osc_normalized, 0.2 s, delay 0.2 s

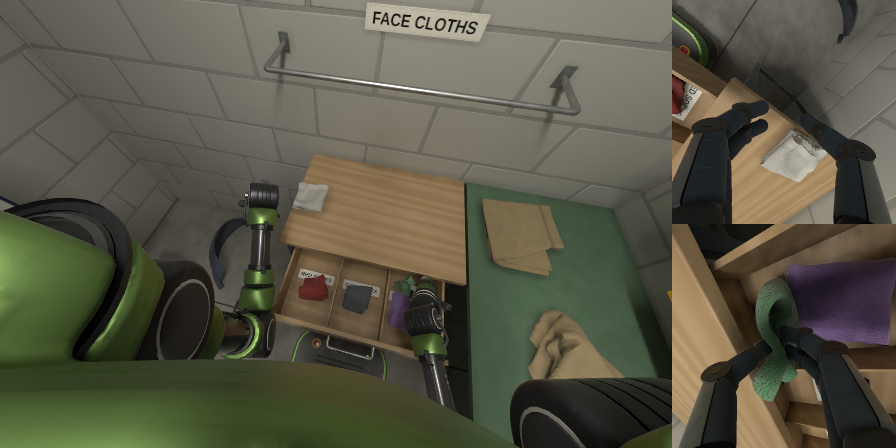R 372 -208 794, 31 -7 -95, -93 20 -32, 5, tips 0 -18 145, 12 4 147, -12 4 146. L 509 364 908, 13 10 -99, 78 60 17, 34, tips 0 26 146, 12 -25 147, -12 -25 147. Base. Head 14 60. Camera 96 16 1637, 49 12 -87, 24 -97 0

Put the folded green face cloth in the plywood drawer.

[-0.064, 0.004, -0.046, 0.002, -0.005, 0.000, 1.00, 0.000, 0.000, 0.000, 0.000, 0.000, 0.000, 0.000, 0.000, 0.000, 0.000, 0.000, 0.000, 0.000, 0.000, 0.000, 0.46, 0.000, 0.000, 0.000, 0.000, 0.000, 0.000, 0.000, 0.000, 0.000, 0.000, 0.000, 0.000, 0.000, 0.000]
